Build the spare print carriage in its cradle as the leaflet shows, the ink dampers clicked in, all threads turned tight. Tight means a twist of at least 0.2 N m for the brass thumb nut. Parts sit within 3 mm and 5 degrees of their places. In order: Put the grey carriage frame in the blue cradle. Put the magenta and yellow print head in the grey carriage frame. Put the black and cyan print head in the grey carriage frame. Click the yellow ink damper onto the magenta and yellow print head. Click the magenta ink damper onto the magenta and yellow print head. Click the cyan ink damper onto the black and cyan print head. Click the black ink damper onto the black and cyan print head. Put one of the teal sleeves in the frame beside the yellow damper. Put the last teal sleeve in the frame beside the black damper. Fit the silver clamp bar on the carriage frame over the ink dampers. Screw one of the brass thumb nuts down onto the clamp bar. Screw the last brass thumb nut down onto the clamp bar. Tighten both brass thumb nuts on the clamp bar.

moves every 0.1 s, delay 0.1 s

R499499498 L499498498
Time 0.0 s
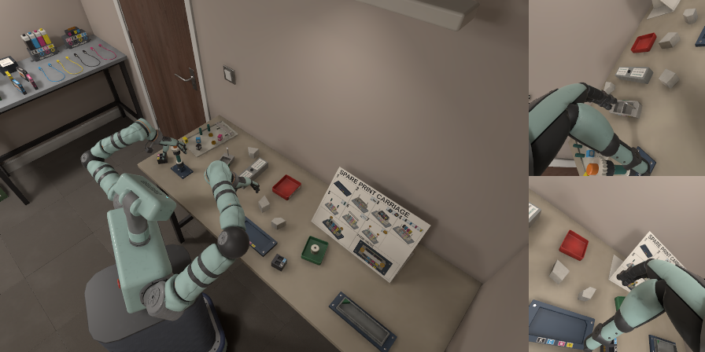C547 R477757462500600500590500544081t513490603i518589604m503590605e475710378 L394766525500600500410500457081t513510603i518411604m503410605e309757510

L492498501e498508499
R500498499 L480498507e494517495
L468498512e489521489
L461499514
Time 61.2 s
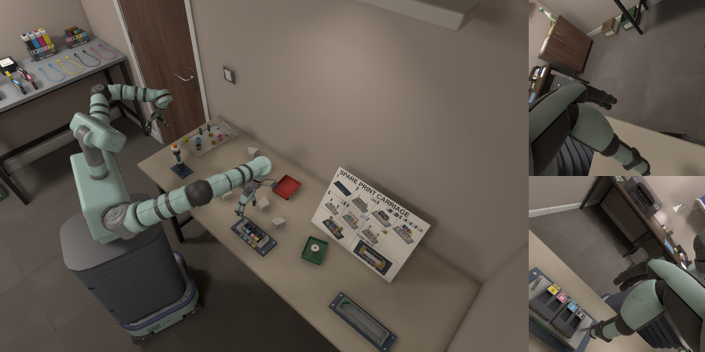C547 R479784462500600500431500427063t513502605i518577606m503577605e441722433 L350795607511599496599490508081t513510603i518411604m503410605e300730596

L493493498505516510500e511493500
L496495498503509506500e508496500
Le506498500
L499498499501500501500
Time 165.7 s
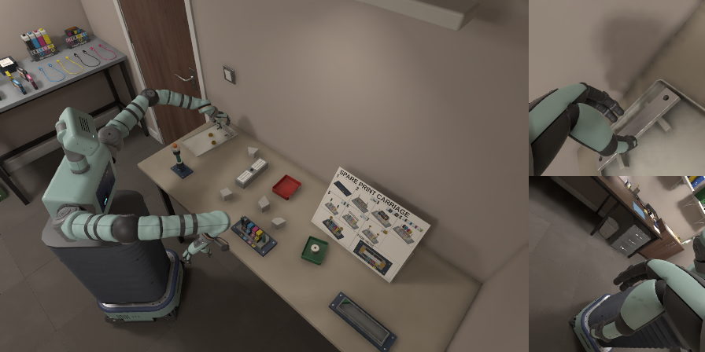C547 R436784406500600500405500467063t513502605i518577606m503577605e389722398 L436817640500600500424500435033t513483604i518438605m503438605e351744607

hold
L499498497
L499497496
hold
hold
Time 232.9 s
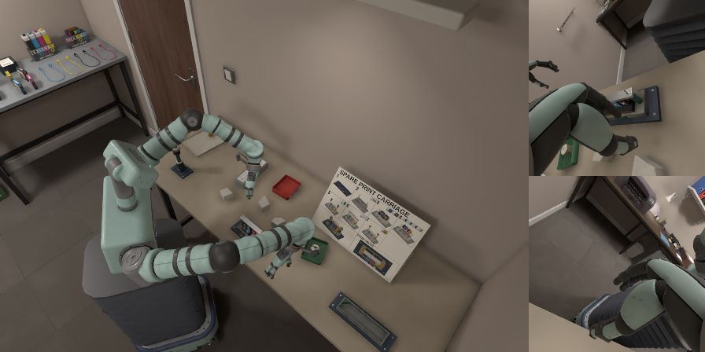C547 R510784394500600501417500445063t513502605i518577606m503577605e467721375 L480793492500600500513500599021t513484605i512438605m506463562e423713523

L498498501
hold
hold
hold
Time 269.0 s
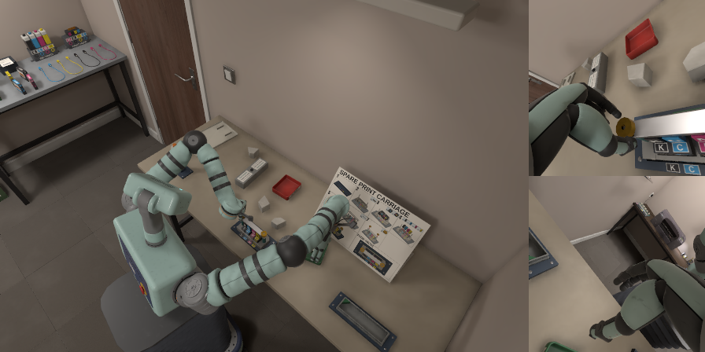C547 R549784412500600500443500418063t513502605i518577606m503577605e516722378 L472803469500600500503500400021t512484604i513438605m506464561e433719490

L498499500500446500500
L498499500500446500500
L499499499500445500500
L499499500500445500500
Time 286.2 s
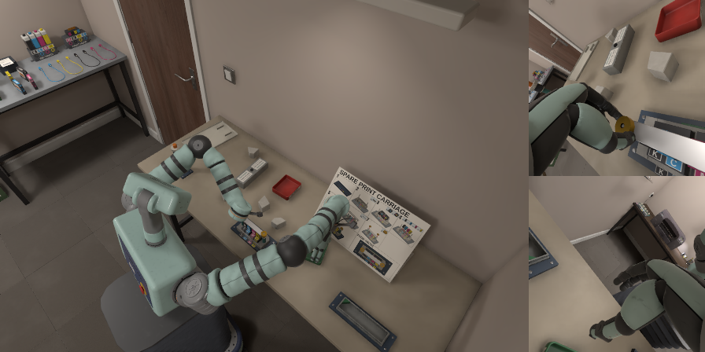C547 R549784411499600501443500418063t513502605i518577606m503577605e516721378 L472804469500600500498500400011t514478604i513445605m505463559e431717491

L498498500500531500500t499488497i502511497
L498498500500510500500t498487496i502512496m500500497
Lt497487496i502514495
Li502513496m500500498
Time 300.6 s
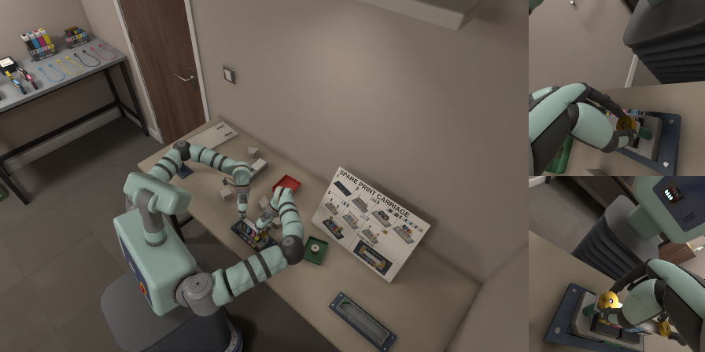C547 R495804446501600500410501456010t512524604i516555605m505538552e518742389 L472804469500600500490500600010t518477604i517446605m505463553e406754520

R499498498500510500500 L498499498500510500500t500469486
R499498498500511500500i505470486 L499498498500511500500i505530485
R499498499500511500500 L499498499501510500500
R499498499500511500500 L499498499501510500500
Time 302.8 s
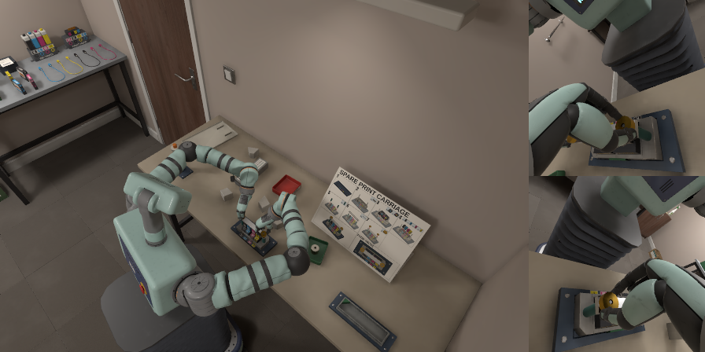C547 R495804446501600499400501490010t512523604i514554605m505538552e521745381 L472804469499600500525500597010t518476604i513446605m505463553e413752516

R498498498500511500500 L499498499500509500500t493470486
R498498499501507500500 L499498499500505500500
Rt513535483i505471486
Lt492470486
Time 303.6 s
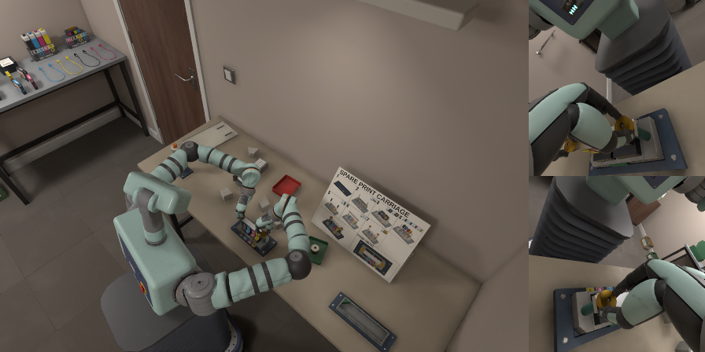C547 R495804447501600500400501503009t514523604i513553605m505537552e522745378 L471804469500600500536500593009t514475604i512444605m505463553e416751515

R499498496500509501500 L500498499500513500500
R499499495500510501500 L500499499501514500500
R499499496500511500500 L500498499501515500500
R499498496499510500500 L500498499500513500500
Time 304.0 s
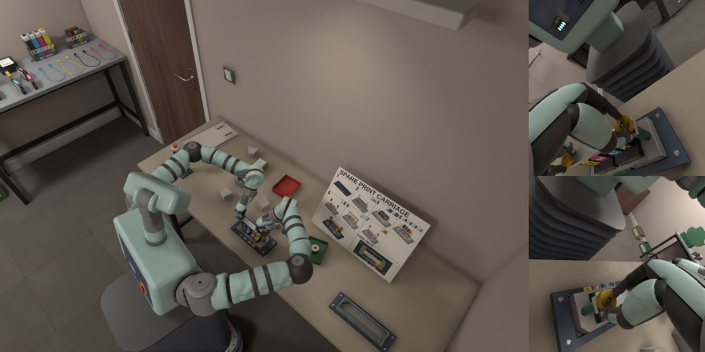C547 R495804447501600500401500517009t512524604i513553605m505537552e523746374 L472804468500600500554500584009t514475604i513444605m505463553e420749512

R498498496499506500500 L499499499500508500500
hold
R499499496
hold
L500499499501502500500
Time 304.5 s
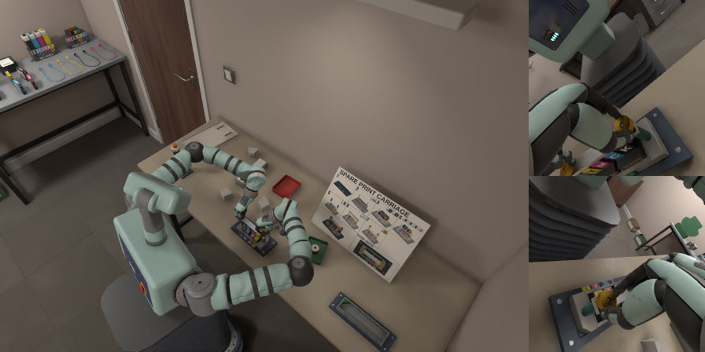C547 R495804446501600499402501522009t512524604i513553605m505537552e524746373 L471804468500600500559500581009t514475604i512444605m505463553e421748511

R499499496500498500500 L500499499501506500500
R499499497500496500500 L500499499500509500500
R499499497500496500500 L500499500500511500500
R499499497500497500500 L500499500501512500500
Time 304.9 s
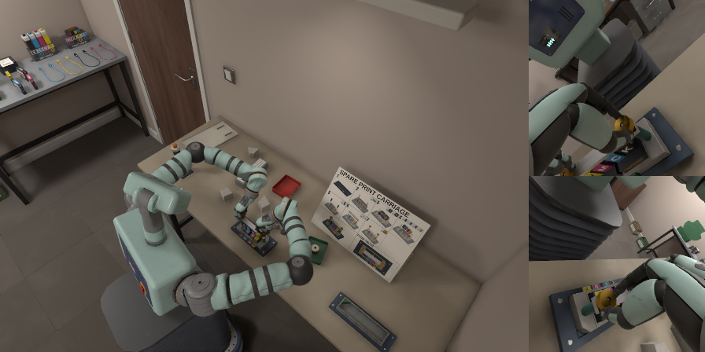C547 R495804447501600500401501517008t512524604i513553605m505537552e523746374 L471804468500600500567501574009t514475604i512444605m505463553e424747509

R499499497500498500500 L499499499501512500500
R499499498 L499499499500511500500
L500499500500508500500t494472487i506534481
hold
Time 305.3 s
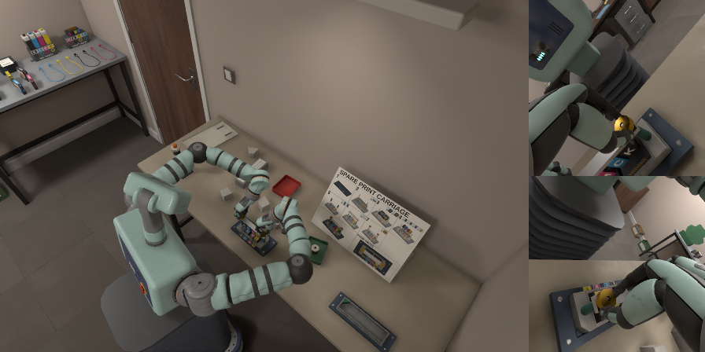C547 R495804447501600500401501515008t514525604i513553605m505537552e523746375 L472804468499600500577501564010t514475604i512444605m505463553e426745507

hold
R499498499500500500500 L499498499500500500500
hold
R499499498t510532484i506473486
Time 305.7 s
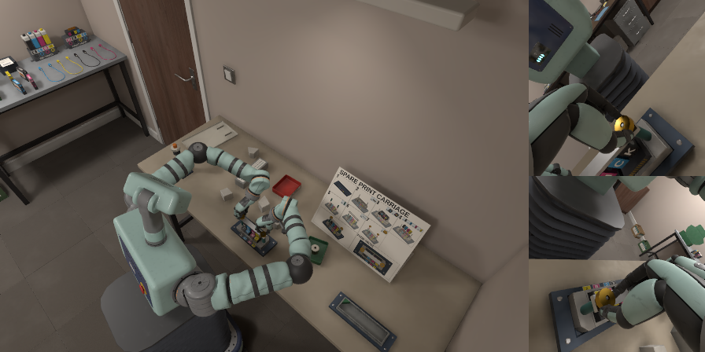C547 R495804447500600500401500514008t515525604i513553605m505537552e523746375 L471804468499600500577501564010t514475604i513444605m505463553e426745507

hold
Rt508527488i505476489 Lt494476490i505530486
Rt503512497i501489497 L499499499t496490497i502514496
Rt499500500i500501500 Lt500501500i500499500
Rt500499500i500501500
Ri500502500 Lt499501500i500498500
Rt502499500i500501500 Lt499502500i500498500
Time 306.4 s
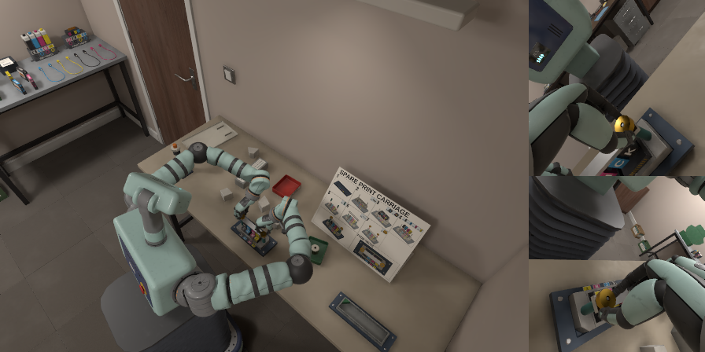C547 R495804447500600500401500515012t514522604i512556605m505537552e523746375 L472804468499600500577501564013t515478604i512441605m505463553e426745507

Rt502496500i500504500 Lt499504500i500496500
Rt501491500i500509500m500499505 Lt498509500i500494500m500501504
Rt500491499i500507500m500499507 Lt498509500i500496500m500501506
Rt498495500m500499507 Lt499505500m500501506
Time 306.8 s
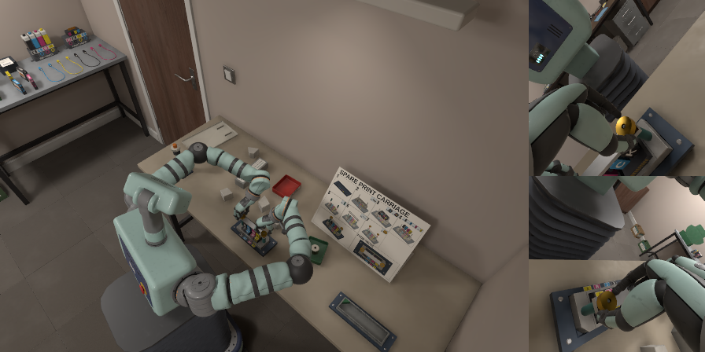C547 R495804447500600500401500515022t515515604i512563605m505536556e523746375 L472804468499600500577501563023t513485604i512436605m505464556e426745507

Rt498499500m500500505 Lt500501500m500500505
R499498499t499501500m500500503 L499498500t500499500
R498498498 L499498500501501499500m500499502
R498496498t500501500m500500501 L499497500
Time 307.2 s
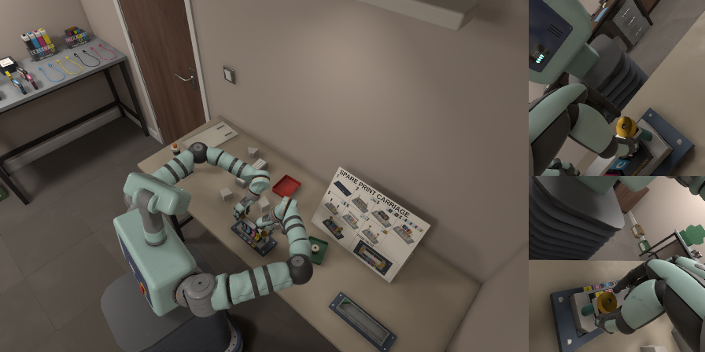C547 R495804446500600500401500515024t513514604i512564605m505536561e523746375 L472804468500600500578500563024t513486604i512436605m505464561e426744507

R499495499 L499495499m500500501
R499492500 L499492499
R499488500 L499488500
R499483499 L498483500
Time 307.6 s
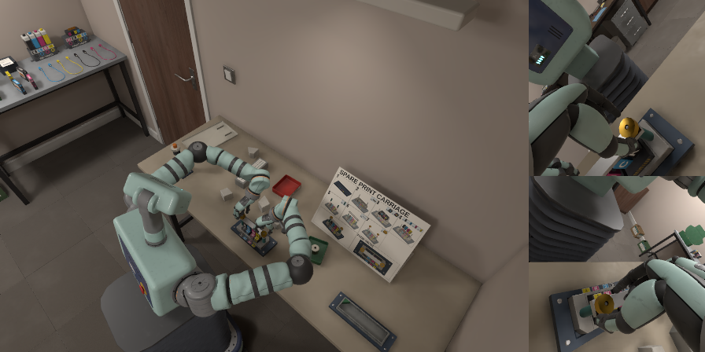C547 R495801446501600500401500515023t513514604i512564605m505536562e523744375 L472801468500600501578500563024t513486604i512436605m505464562e426743507

R499479499 L498479499
R499474495 L494474499
R499471489 L488471499
R499468485 L484468499
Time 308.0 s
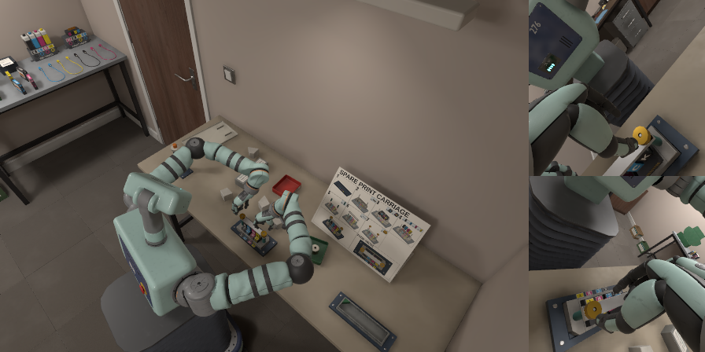C547 R495790444501600500401501515023t513514604i512564605m505536562e523739371 L469790468500600501578499563024t513486604i512436605m505464562e423736508

R499465483 L483465499
R499469485 L485469499
R499476489 L488477499
R499486494 L493487500
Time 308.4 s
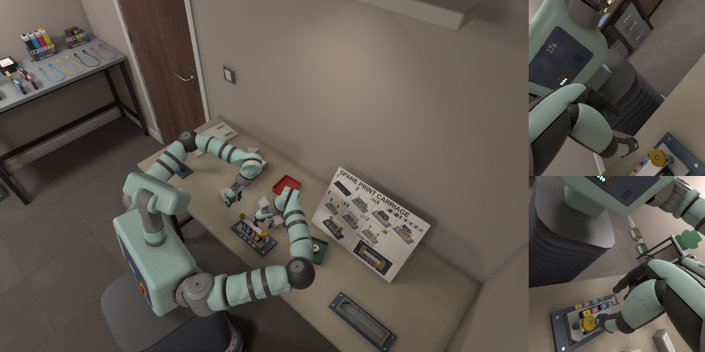C547 R495777438501600501401501515023t513514604i512564605m505536562e522732365 L463777468501600501578499563024t513486604i512436605m505464562e418729510

L497495500
hold
hold
R499498499
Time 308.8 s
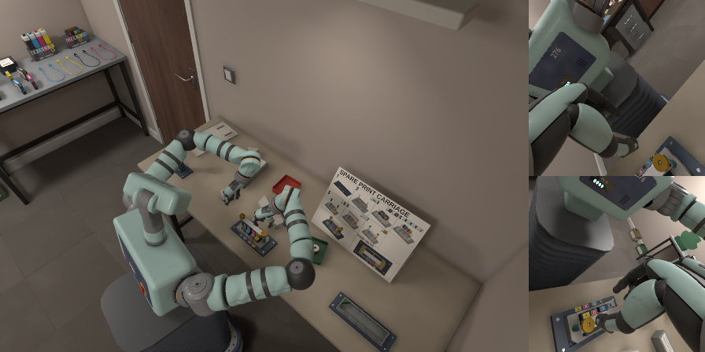C547 R495777438500600500401500515023t513514604i512564605m505536562e522732365 L463776468500600501578500563024t513486604i512436605m505464562e417729510

hold
hold
hold
hold
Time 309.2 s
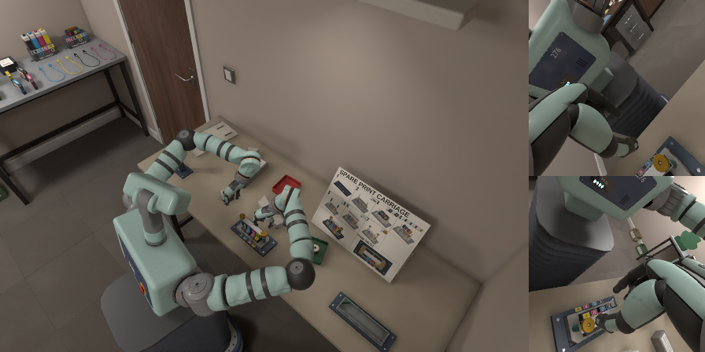C547 R495776437500600500401500515023t513514604i512564605m505536562e522732365 L463776468500600501578500563024t513486604i512436605m505464562e417729510

hold
hold
hold
hold
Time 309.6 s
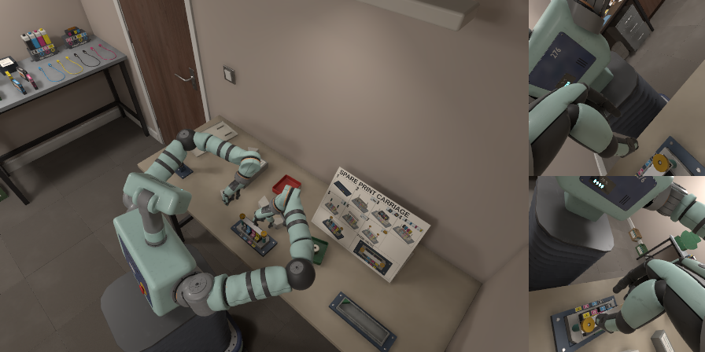C547 R495776437500600500401500515023t513514604i512564605m505536562e522732365 L463776468500600501578500563024t513486604i512436605m505464562e417729510

hold
hold
hold
hold
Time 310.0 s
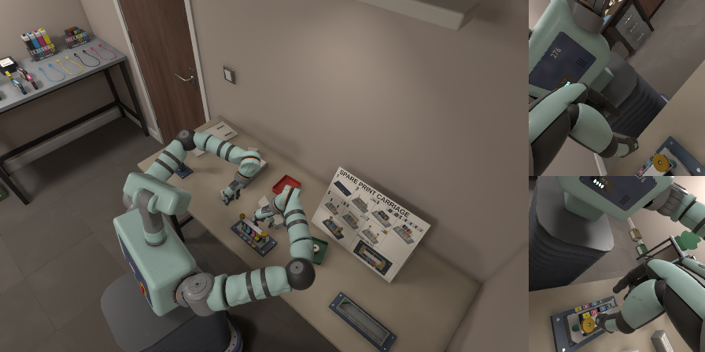C547 R495776437500600500401500515023t513514604i512564605m505536562e522732365 L463776468500600501578500563024t513486604i512436605m505464562e417729510

done
